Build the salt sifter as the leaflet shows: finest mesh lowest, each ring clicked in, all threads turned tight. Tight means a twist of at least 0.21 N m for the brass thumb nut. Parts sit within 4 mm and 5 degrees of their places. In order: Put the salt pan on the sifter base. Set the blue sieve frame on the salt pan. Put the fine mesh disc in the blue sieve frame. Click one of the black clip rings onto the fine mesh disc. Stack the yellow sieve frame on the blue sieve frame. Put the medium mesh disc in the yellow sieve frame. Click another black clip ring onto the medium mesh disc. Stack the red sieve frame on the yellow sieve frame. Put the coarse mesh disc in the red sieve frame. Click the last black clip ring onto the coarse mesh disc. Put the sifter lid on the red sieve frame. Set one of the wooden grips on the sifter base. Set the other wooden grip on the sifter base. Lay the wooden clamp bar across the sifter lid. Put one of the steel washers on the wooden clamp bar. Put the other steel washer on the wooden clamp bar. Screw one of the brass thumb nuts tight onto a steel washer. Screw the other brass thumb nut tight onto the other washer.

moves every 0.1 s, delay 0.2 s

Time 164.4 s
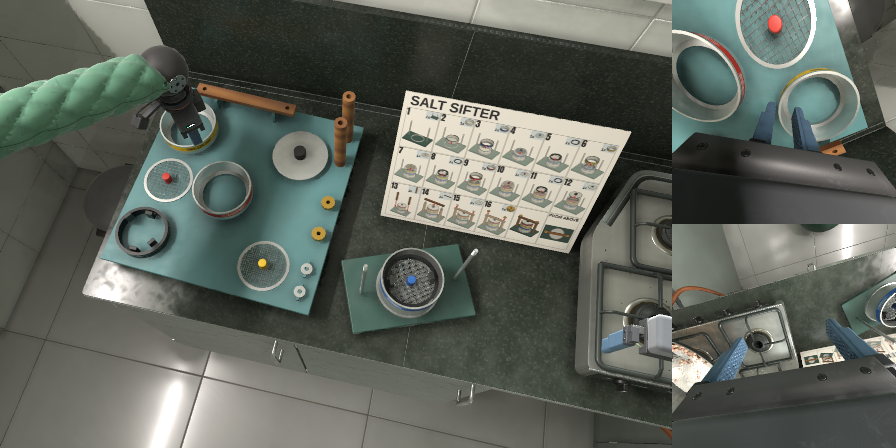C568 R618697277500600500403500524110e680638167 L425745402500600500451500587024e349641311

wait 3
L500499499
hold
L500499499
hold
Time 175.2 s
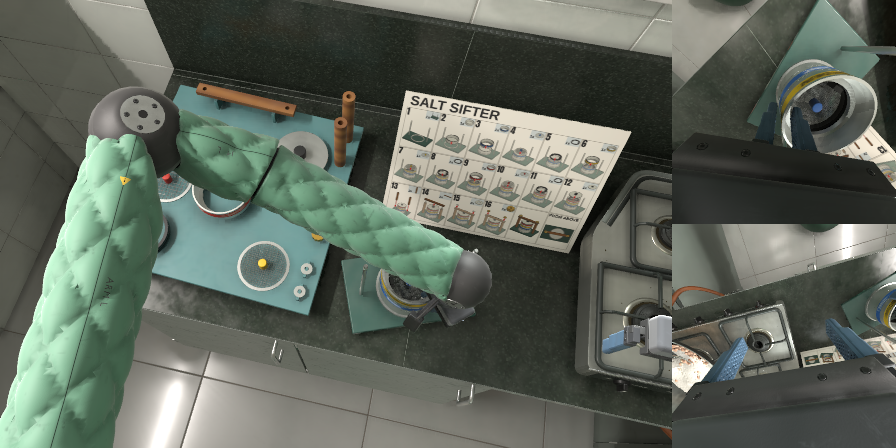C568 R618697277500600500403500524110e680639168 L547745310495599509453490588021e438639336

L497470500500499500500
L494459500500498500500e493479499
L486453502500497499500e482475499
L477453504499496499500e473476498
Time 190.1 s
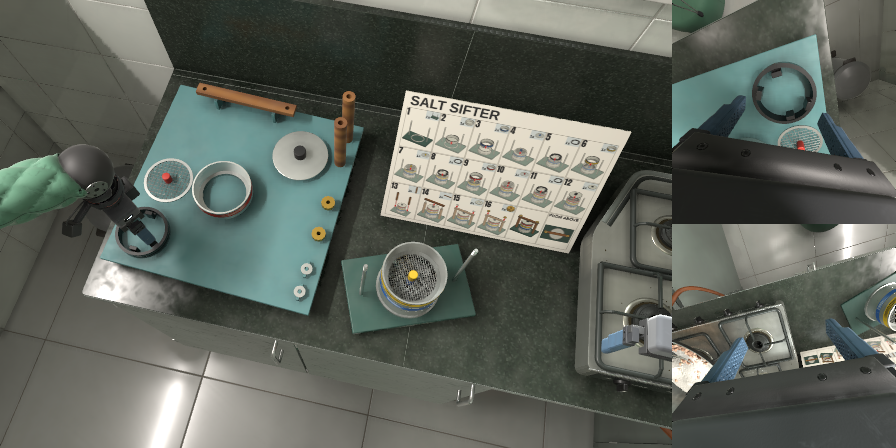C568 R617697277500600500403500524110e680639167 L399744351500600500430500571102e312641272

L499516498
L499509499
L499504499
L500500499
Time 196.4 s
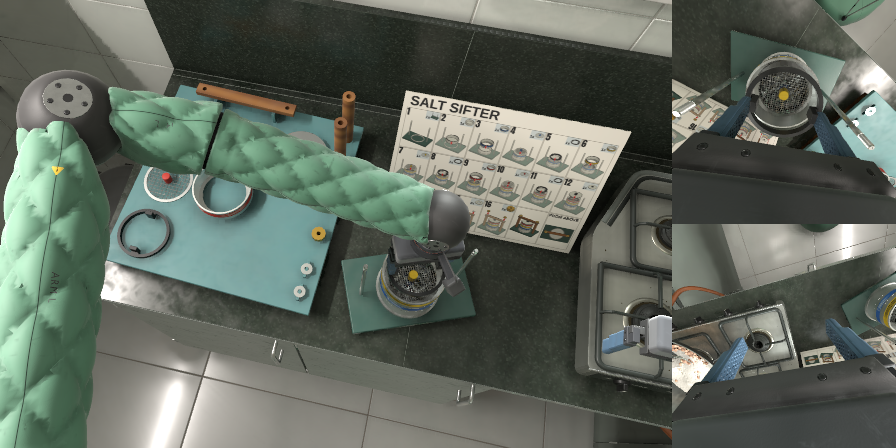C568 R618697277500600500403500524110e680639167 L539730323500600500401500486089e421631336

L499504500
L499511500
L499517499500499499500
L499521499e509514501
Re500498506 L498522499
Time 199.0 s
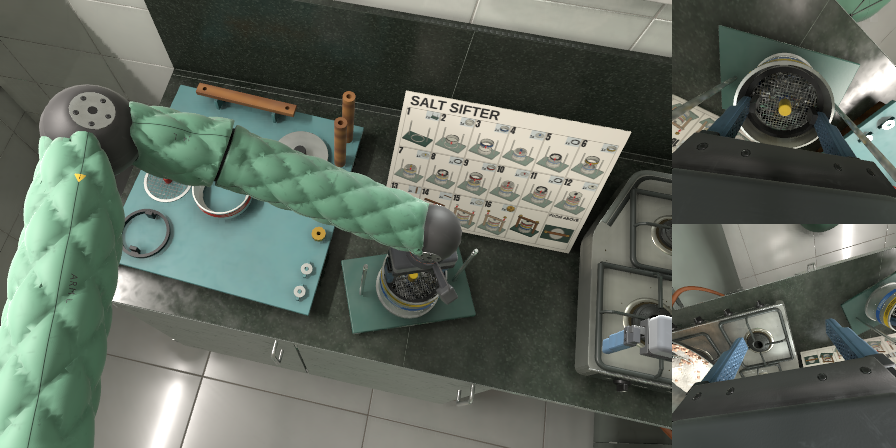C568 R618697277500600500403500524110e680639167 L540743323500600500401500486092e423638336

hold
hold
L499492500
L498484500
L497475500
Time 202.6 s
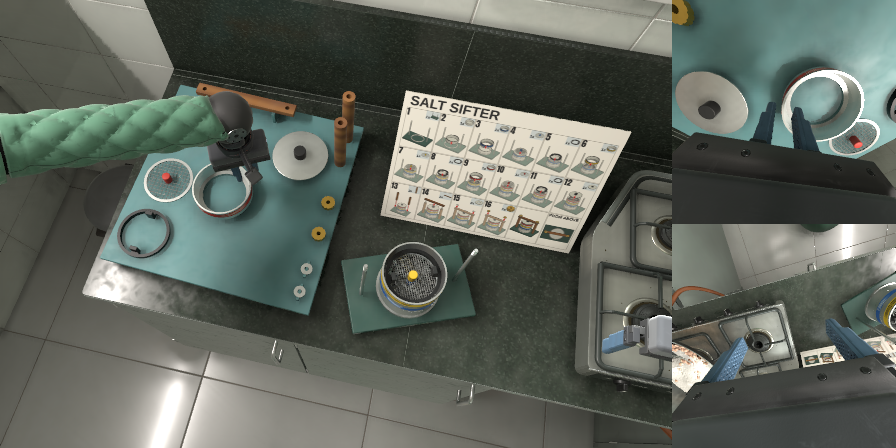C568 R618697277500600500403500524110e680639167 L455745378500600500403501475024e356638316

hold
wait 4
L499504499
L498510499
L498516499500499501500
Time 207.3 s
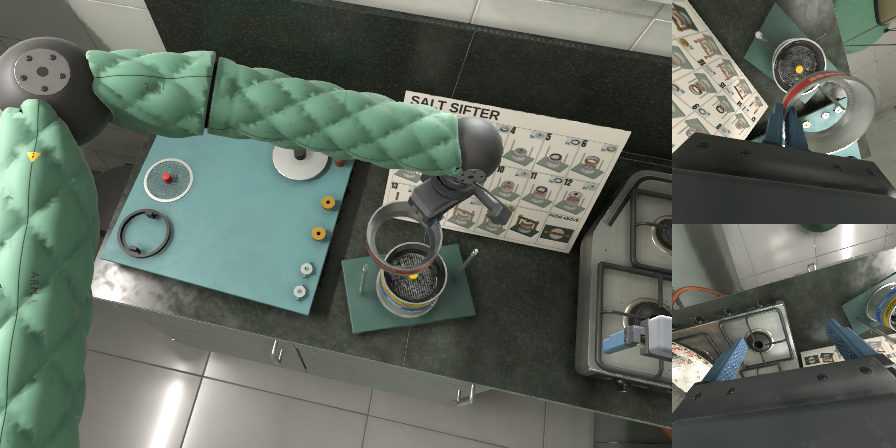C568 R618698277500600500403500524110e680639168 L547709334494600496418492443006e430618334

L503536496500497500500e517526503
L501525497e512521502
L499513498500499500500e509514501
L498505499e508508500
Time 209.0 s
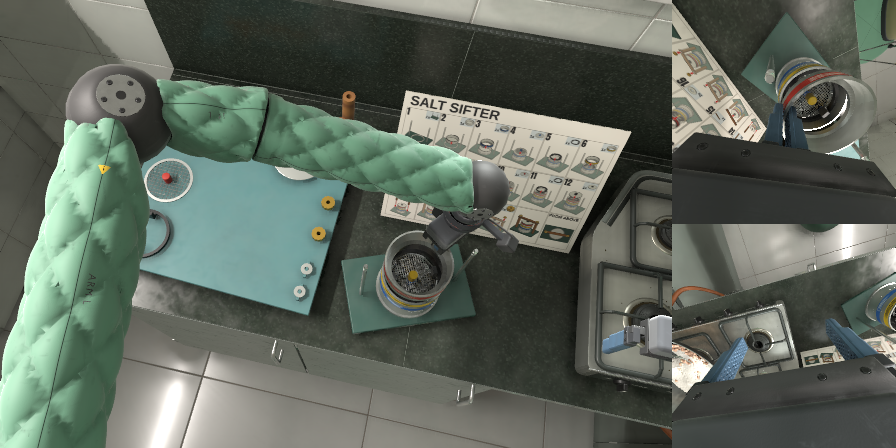C568 R618697277500600500403500524110e680639167 L551729332493600495422491438006e436628335

L498513499501501501500
L498515498
L498513498
L498508499
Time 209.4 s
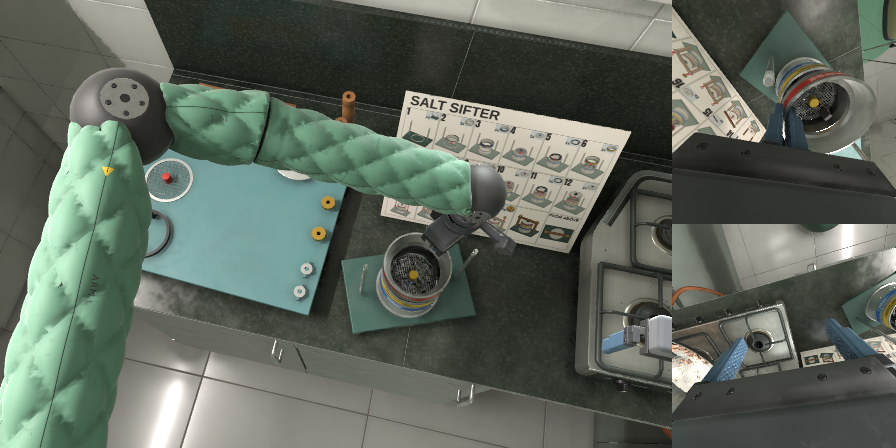C568 R618697277500600500403500524110e680639167 L551734332492600495421491439006e438631335

hold
hold
L498500499500500500514
hold
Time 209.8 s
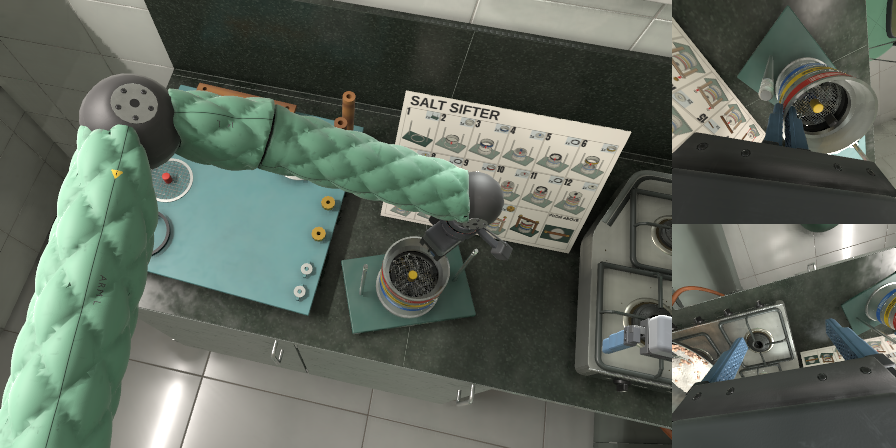C568 R618697277500600500403500524110e680639167 L551737332492600496421491439006e438633335

hold
hold
hold
hold
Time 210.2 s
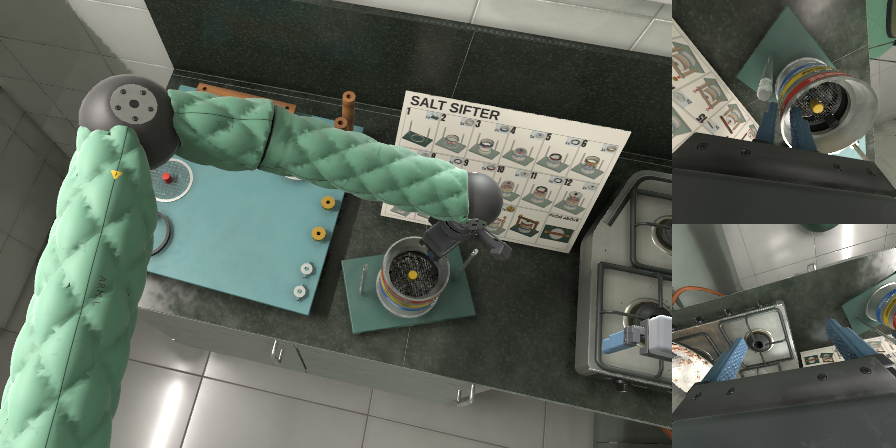C568 R618697277500600500403500524110e680639168 L551737332492600495421491439020e438633336

L499491498
L498483499e504493499
L492477502500501500500
L484476504500502500500
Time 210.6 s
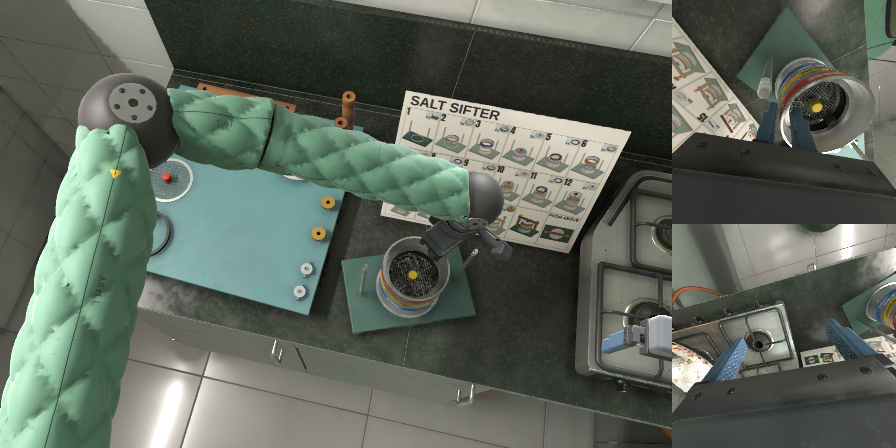C568 R618698277500600500403500524110e680639167 L551734332492600495421491439020e437631335

L469482510500505499500
L456489515500508498516e462496500
L449496517499509499500
L448500517499510499500
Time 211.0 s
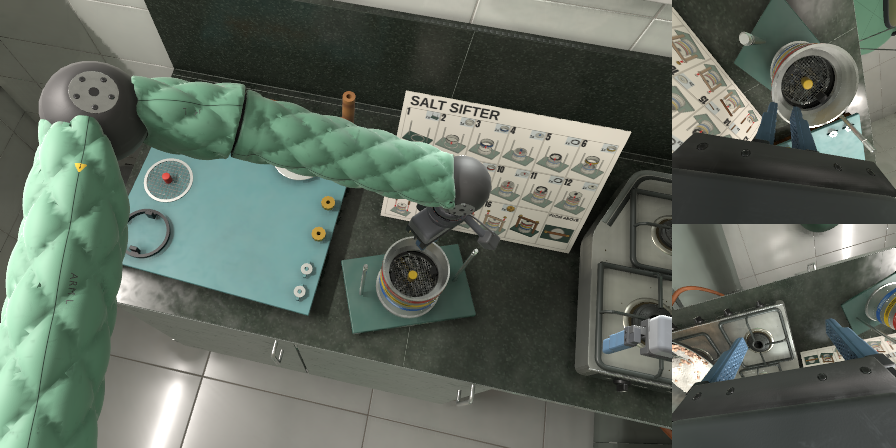C568 R618697277500600500403500524110e680639168 L539727336493600496417492445020e424626335

L448505517500510499500e457506496
L448504517500509499500e457504494
L448504517500509499500e460506493
L448505517500510499500e459505491
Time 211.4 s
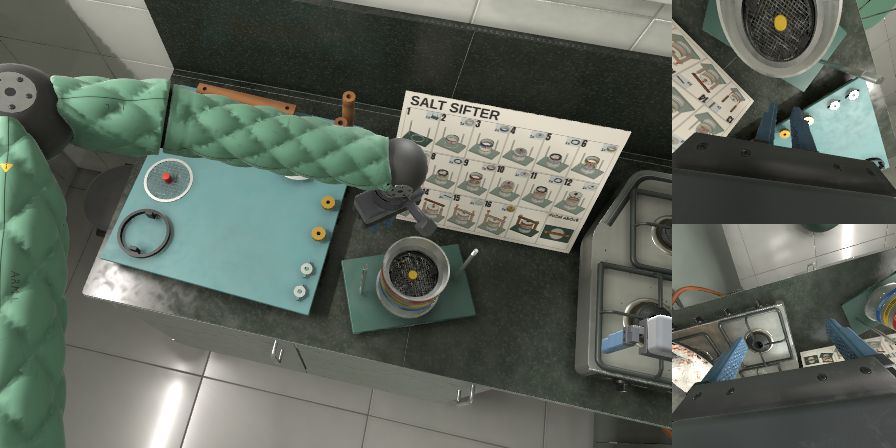C568 R618697277500600500403500524110e680639167 L517728344495600496410494457030e403626333

L449504517500510499500
L448504518500509499500
L447504518500509500500e464506488
L448505517500509500500e465506487
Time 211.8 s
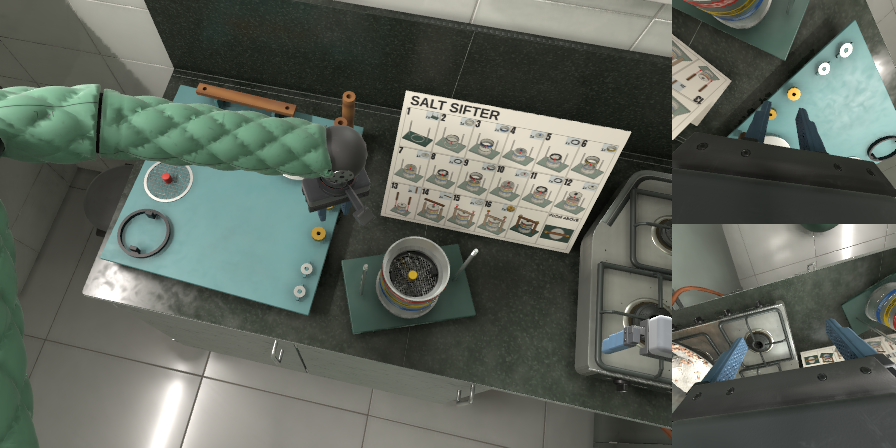C568 R618697277500600500403500524110e680639167 L495731352496600497404495471036e382628328

L449504517500509499500e467505486
L449505517500509499500e468505485
L449504517501510499500
L447505517501510499500
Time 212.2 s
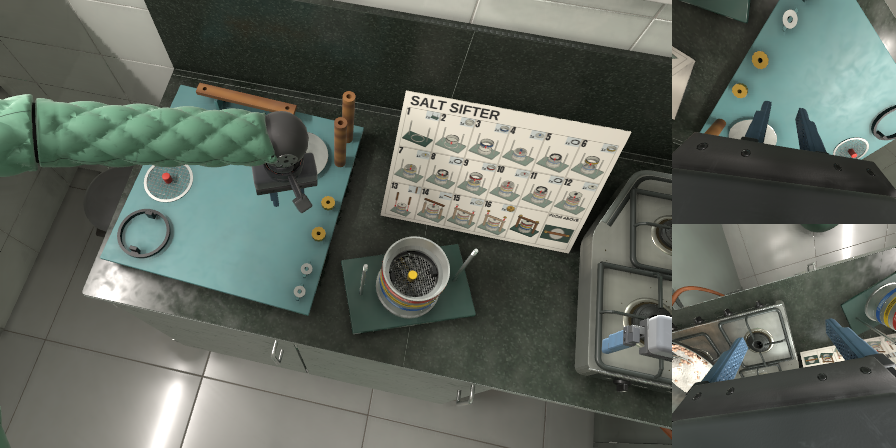C568 R618698277500600500403500524110e680639167 L473734360497600497401496485036e365629320

L446505518500509499500e471508483
L447505518500509499500e475506484
L448506517501510499500e477505484
L449507516501510500500
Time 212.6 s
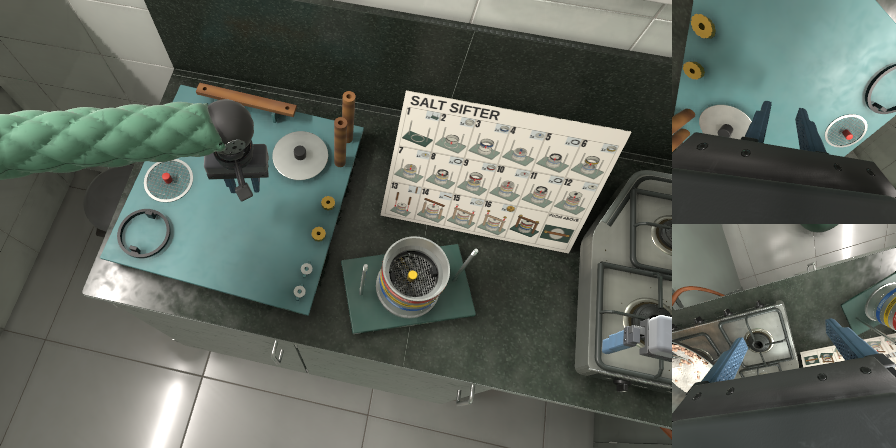C568 R618697277500600500403500524110e680639167 L450736368498600498400498499036e349631311

L448507517501509500500
L450508517500509499500
L449510517500509499500e486507488
L451511516501509500500
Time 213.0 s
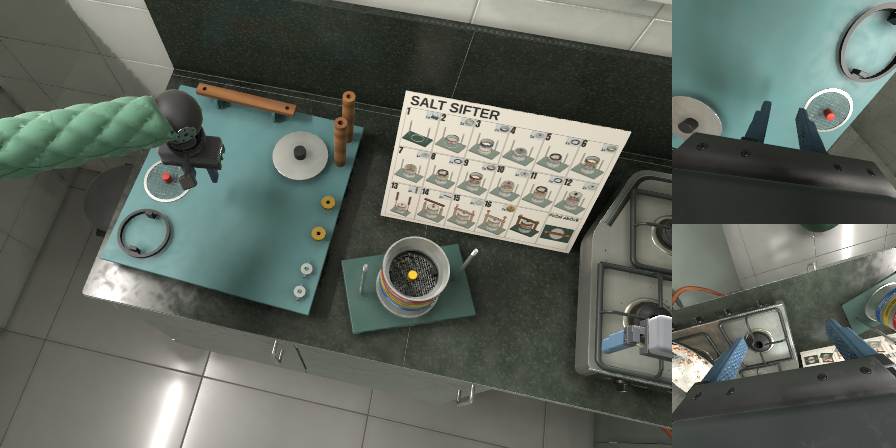C568 R618697277500600500403500524110e680639167 L429740376499600499401499514036e338635302

L458512514501508500500
L468512510501506500500
L480511506501504500500
L490509502500502500500
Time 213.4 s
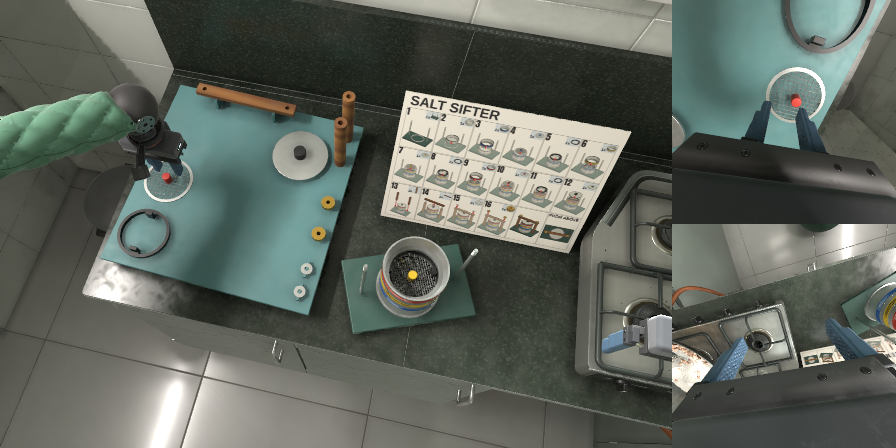C568 R617697277500600500403500524110e680640167 L411746382500600500403500525036e332638297

hold
hold
L500498499
hold
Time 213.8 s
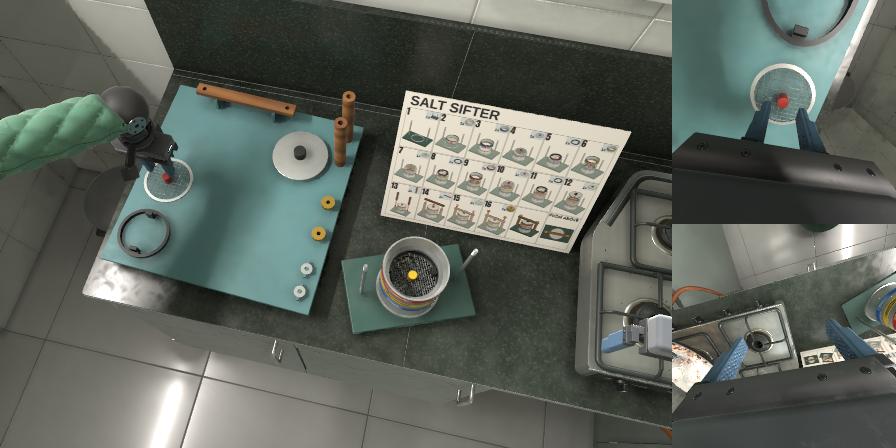C568 R617697277500600500403500524110e680640167 L408748383500600500404500527036e332639297

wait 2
L501499499
hold
L501499499
hold
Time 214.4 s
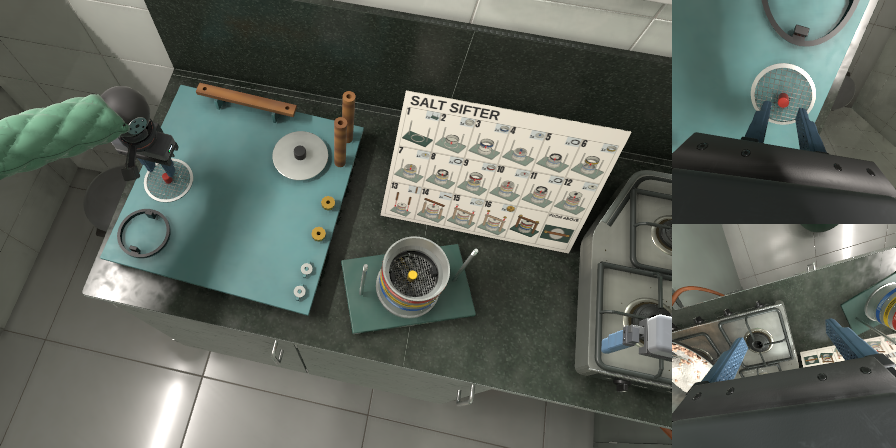C568 R617697277500600500403500524110e680640167 L408748383500600500404500527036e332639297

hold
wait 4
L499504498
L499509498
L500515498
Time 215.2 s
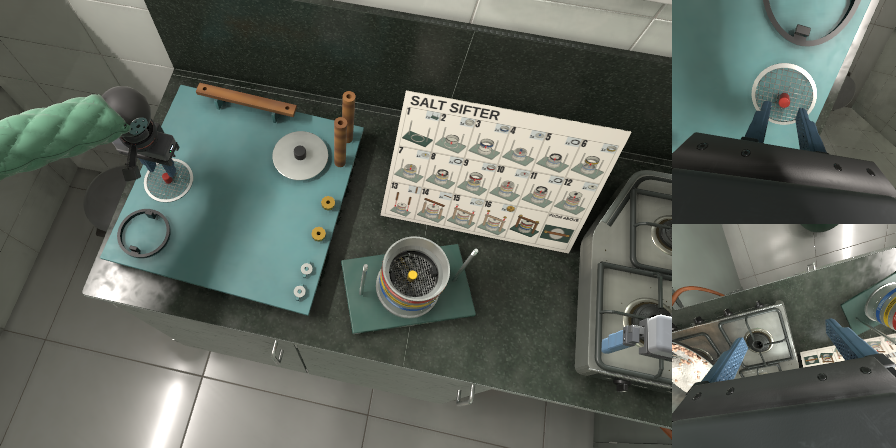C568 R617697277500600500403500524110e680640167 L408749383500600500404500527036e332639297

L500518499
L500516499
L500510499
L499503499501500500500
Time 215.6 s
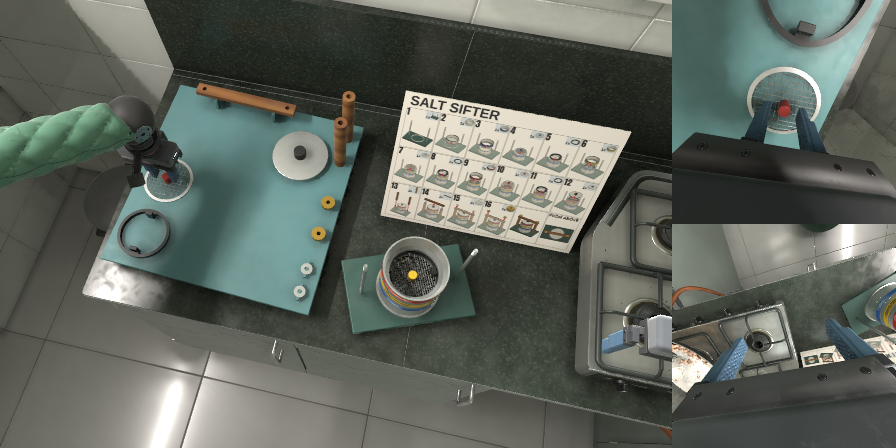C568 R617697277500600500403500524110e680640167 L408757383500600499404500527036e333643298

hold
hold
L500498499500500500464
hold
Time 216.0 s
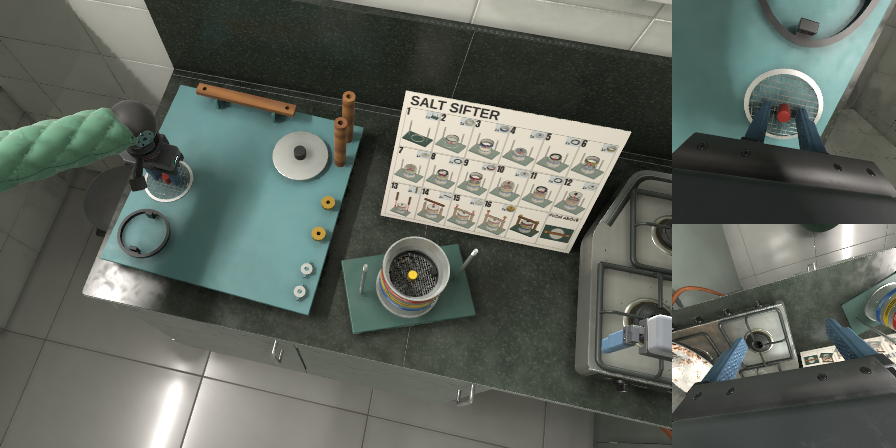C568 R617697277500600500403500524110e680640167 L408758383500600500404500527036e333643298

hold
hold
hold
hold
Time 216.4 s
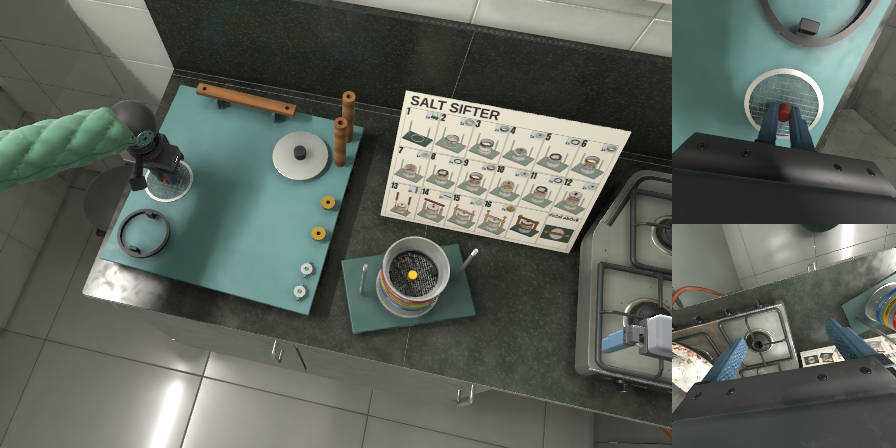C568 R617697277500600500403500524110e680640167 L408758383500600500404500527017e333643298

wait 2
L500492499
Re500498507 L502483498e503494503
L511474494500499500500e504491504
Re500500507 L523468488500498500500e505489505
L534470483500497500500e510489509
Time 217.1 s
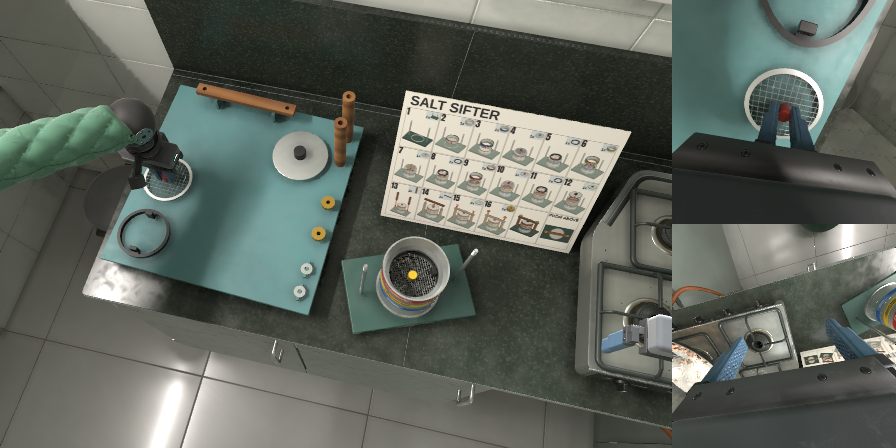C568 R617697277500600500403500524110e680639167 L409753382500600500404500527017e333641298

L541475480500496500500e513492512
L547475479500496500500e518489516
L546481478499496500500e522492519
L547482477499496500500e521494518
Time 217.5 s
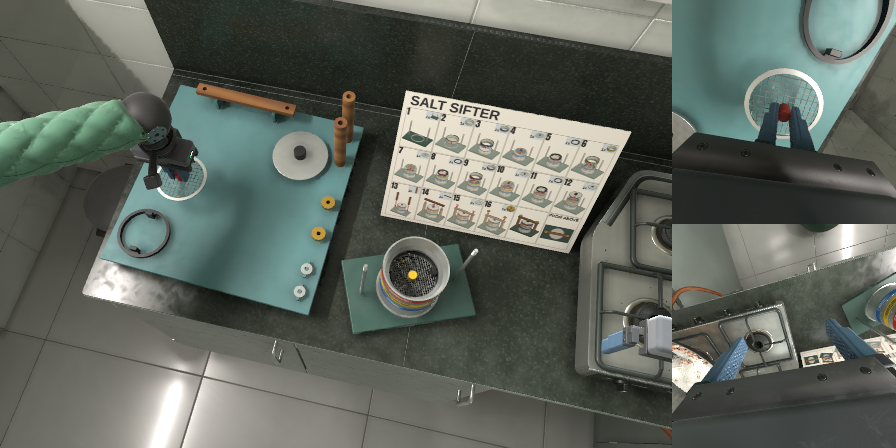C568 R617697277500600500403500524110e680640167 L425741375500600501402500522017e336635301

L546480478500496499500e522492518
L545482478500496499500e526492520
L546482478500496500500e528492521
L546482478500496500500e530492521
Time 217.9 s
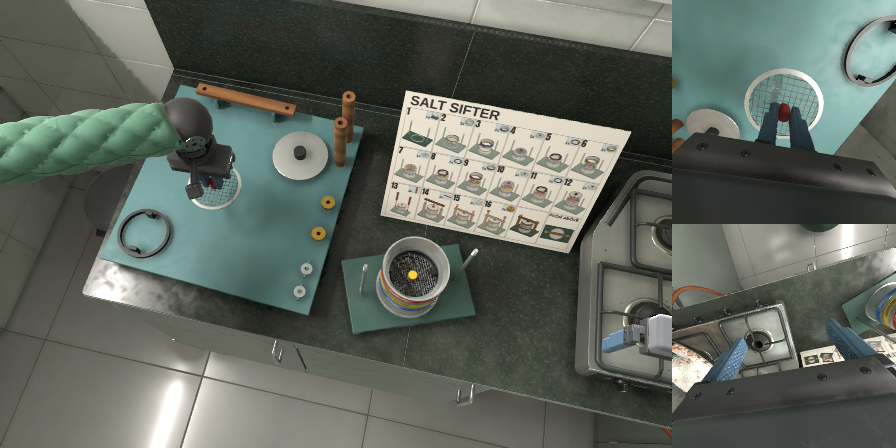C568 R618697277500600500403500524110e680640167 L445734366500600500401500516017e344631307

L547481478500496499500e532492521
L545482478500496500500e531493520
L546482477499496500500e535493521
L545483478499496499500e537492520
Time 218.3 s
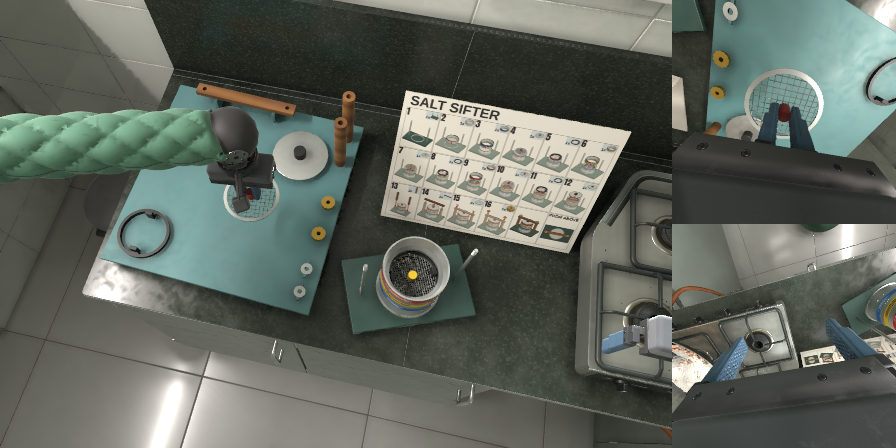C568 R618697277500600500403500524110e680640167 L466726357500600501400500509017e356627315

L546482478500496499500e537492519
L545482478500496500500e540492519
L546482477500496500500e542491518
L546484478500496500500e543492517
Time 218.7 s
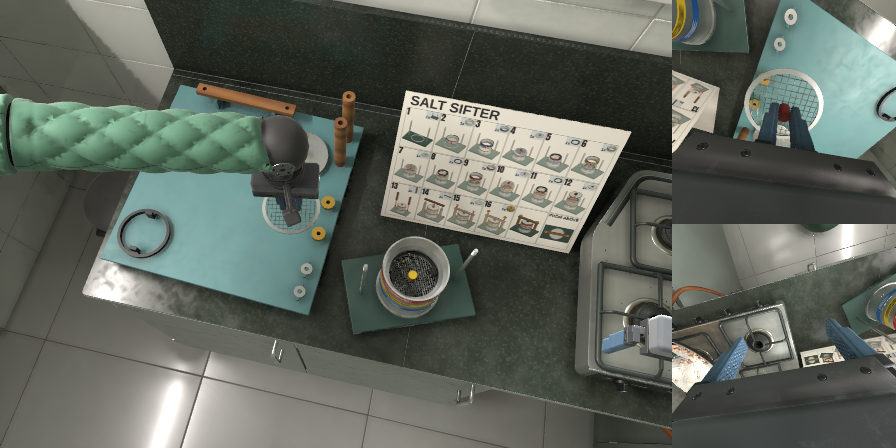C568 R618697277500600500403500524110e680640167 L486719347500600500400500503017e371622322

L546486478500496499500e546496516
L546487478500496499500e547497515
L546490477500496500500e549497514
L548493476500496500500e553498513
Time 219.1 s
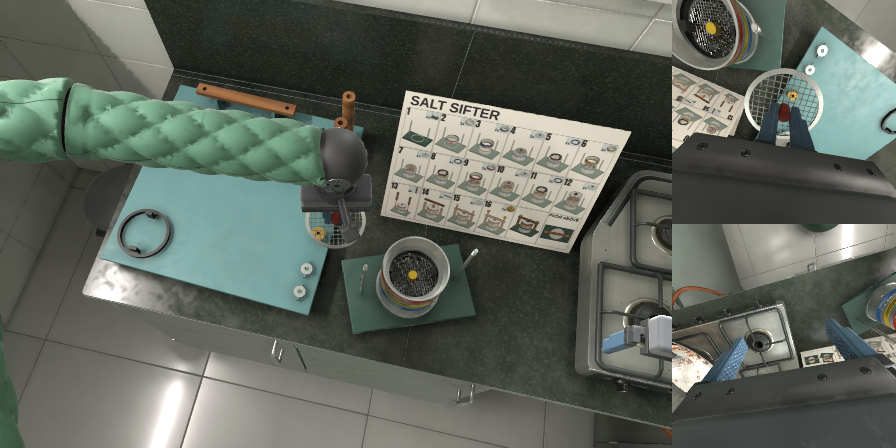C568 R618698277500600500403500524110e680640167 L507713338500600500400500497017e389618328

L548497477500496499500e553501511
L546506478500496499500e552507510
L541515480500496499500e550513509
L530523484500497499500
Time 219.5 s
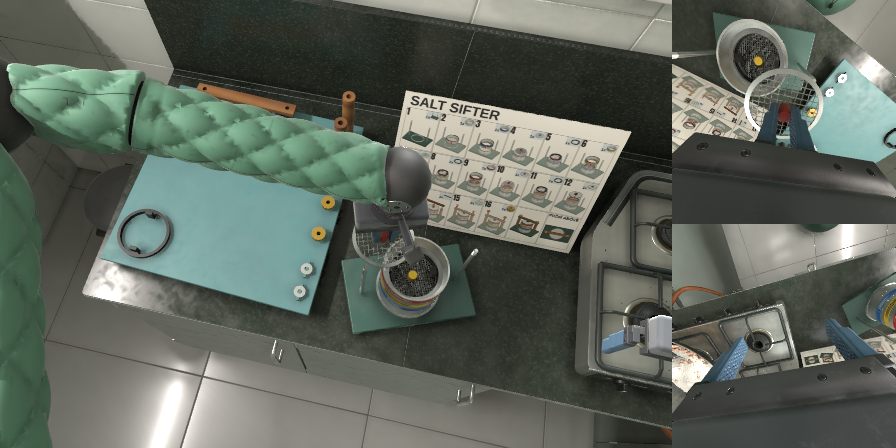C568 R618698277500600500403500524110e680640167 L528712328500600500400500491017e410617332

L516526490500498499500
L506522495
L501513498500499500500
L499505499
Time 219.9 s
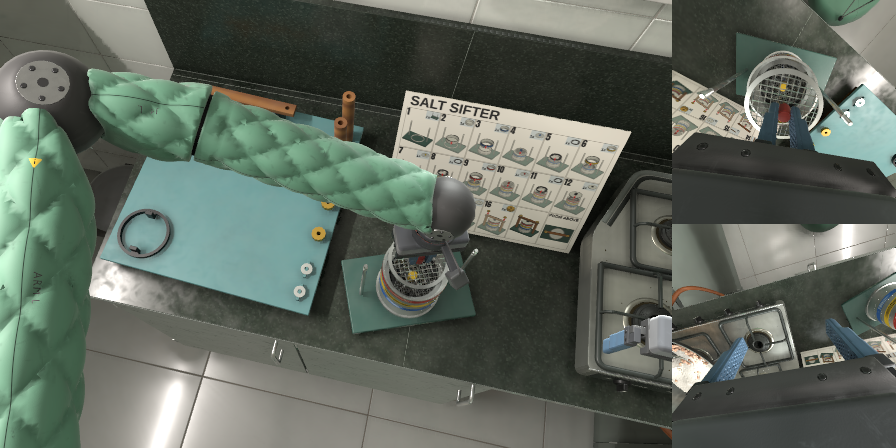C568 R618698277500600500403500524110e680640168 L540722322500600500401500487017e421623335

hold
hold
hold
hold
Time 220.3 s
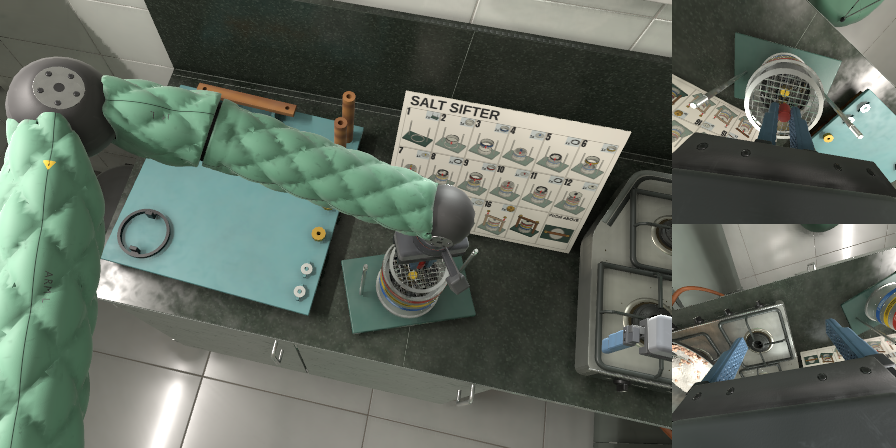C568 R618697277500600500403500524110e680640167 L540724322500600500401500486017e422624335

hold
L497499500
hold
hold
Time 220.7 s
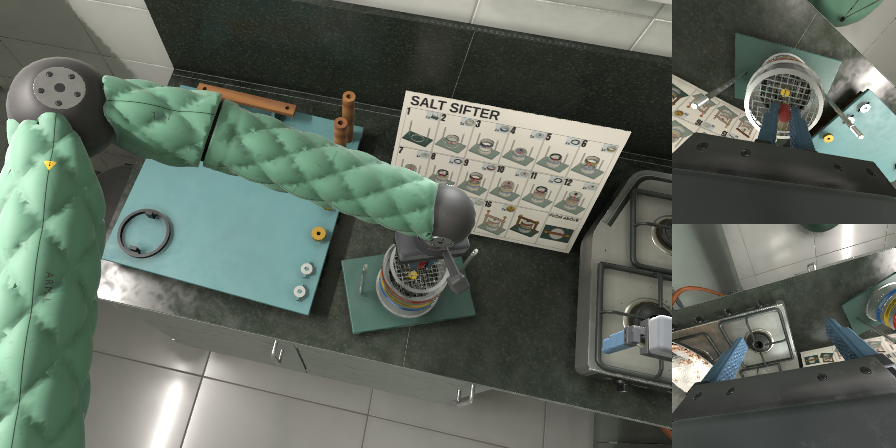C568 R618698277500600500403500524110e680640167 L540725322500600500401500486017e422624335

L498498499
hold
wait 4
L499504499
L500510499
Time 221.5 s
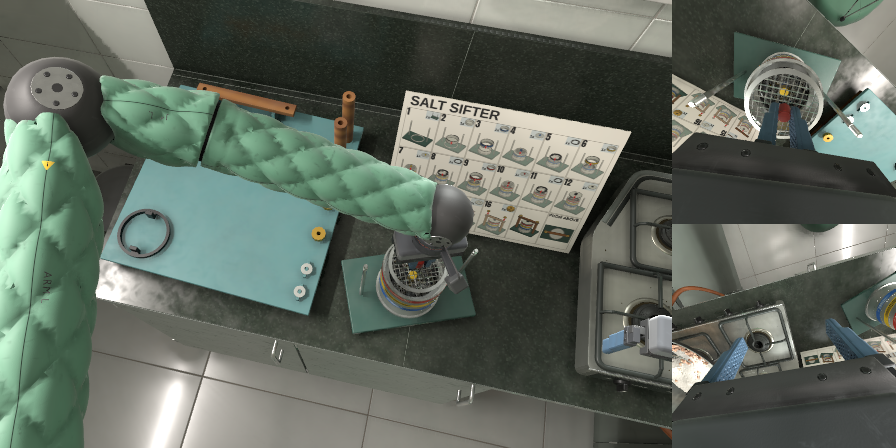C568 R618697277500600500403500524110e680640167 L539724323500600500401500486017e421624335

L500517499e509512502
L499521499501500499500e509514502
L499521499e508516502
L498518499e507515502
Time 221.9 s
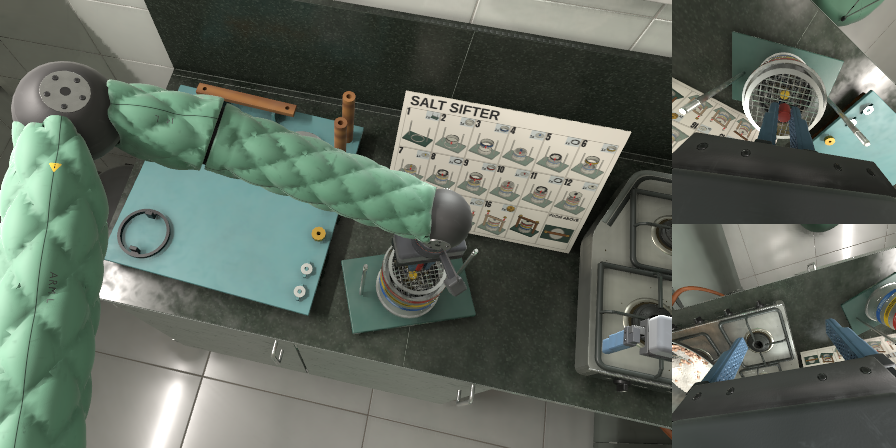C568 R618697277500600500403500524110e680640167 L540730322500600500401500486017e423628335

L499514499
L499508499
L499503499
hold
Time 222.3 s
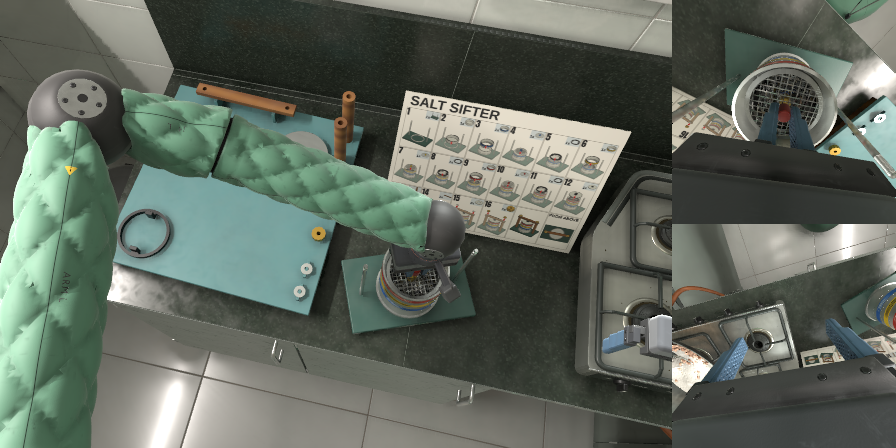C568 R618697277500600500403500524110e680639167 L540738322500600501401500486017e424632336

hold
L499500499500500500514
hold
hold
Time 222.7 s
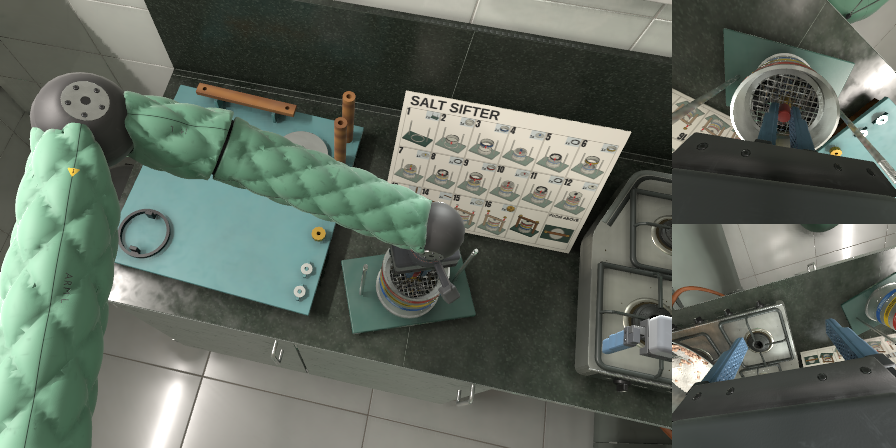C568 R618697277500600500403500524110e680639167 L540739322500600500401500486023e424632336

hold
L498498499
hold
hold
hold
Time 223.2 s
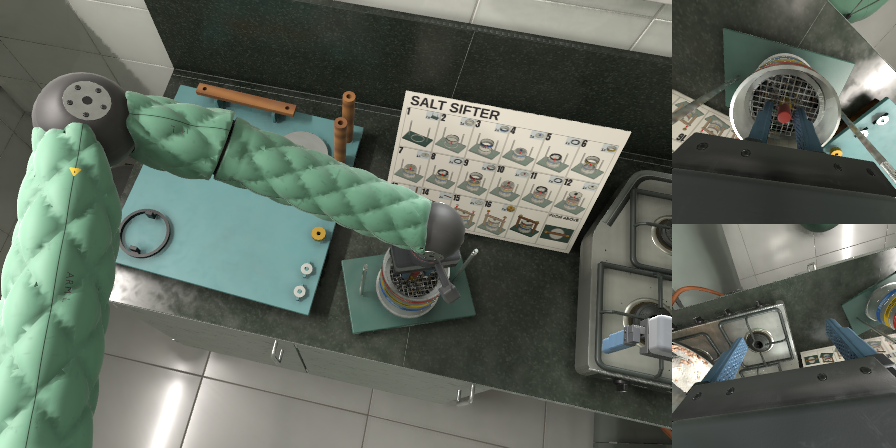C568 R618697277500600500403500524110e680639167 L540739322500600500401500486031e424632336

L499491500
L499483500
L496471499
L490463500e491481497
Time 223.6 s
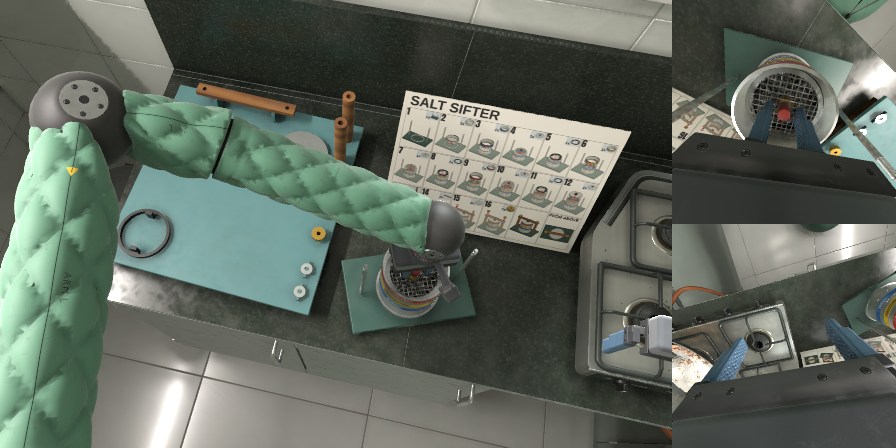C568 R618698277500600500403500524110e680639167 L540736323500600501401500486031e424631336

L476464504e477481496
L463471506500499500500e464486495
L453480508500496500500e457491493
L447488509500492500540e454495491
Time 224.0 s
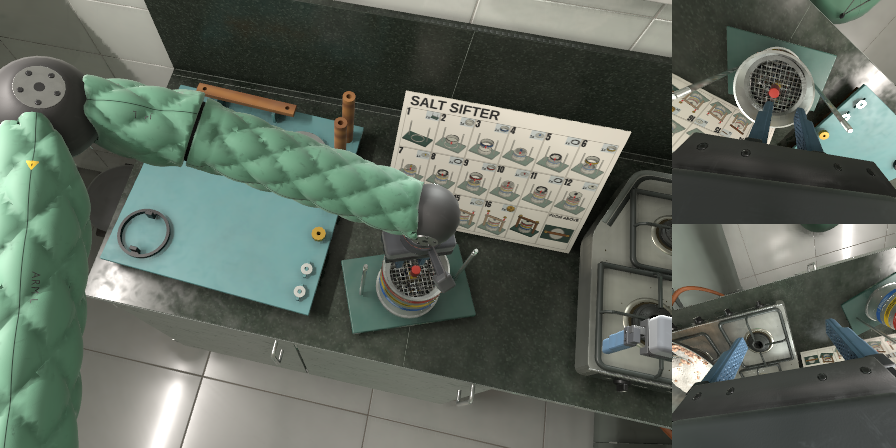C568 R618697277500600500403500524110e680639167 L531722324500600501401501486031e412622334

L447494510500489500540e454500490
L447497510499486501540e454502489
L446501509499484501540e456504487
L447502509500484500532e454502484
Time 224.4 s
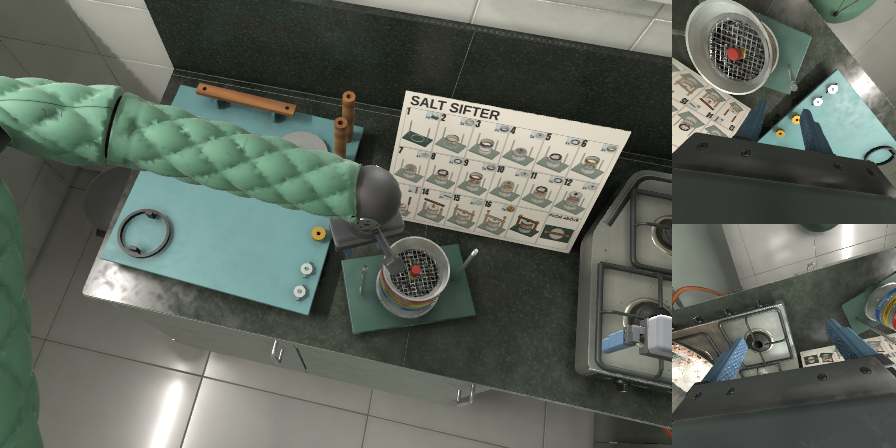C568 R617697277500600500403500524110e680640167 L508719329500600500405500470069e389620329

L447503509500484500500
L446504510500484500500
L447505509500484500500e458508480
L446506509500484501500e461507479
